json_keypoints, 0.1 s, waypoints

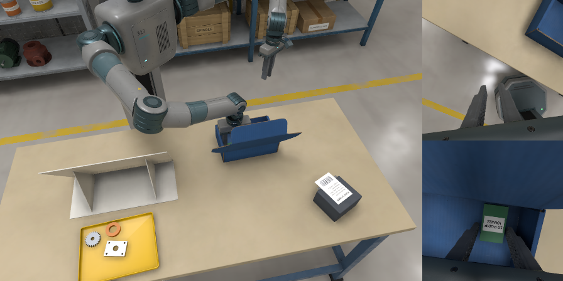R 587 0 16, 0 0 -100, -56 -83 0, 58. L 486 345 150, 1 -11 -99, 3 -99 11, 25. Base. Camera 1110 -624 1068, -46 43 -78, 72 70 -4
{"right": {"points": [587.4, -0.2, 136.4, 609.4, 32.5, 16.4, 565.2, -32.2, 16.3]}, "left": {"points": [485.0, 357.3, 269.2, 486.5, 322.1, 152.3, 485.1, 367.3, 147.5]}, "base": [0.0, 0.0, 0.000]}

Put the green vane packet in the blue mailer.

{"right": {"points": [587.4, 0.0, 139.2, 609.3, 32.7, 19.3, 565.0, -31.9, 19.2]}, "left": {"points": [484.9, 357.0, 269.3, 486.4, 321.8, 152.4, 485.1, 367.0, 147.6]}, "base": [0.0, -0.3, 0.000]}
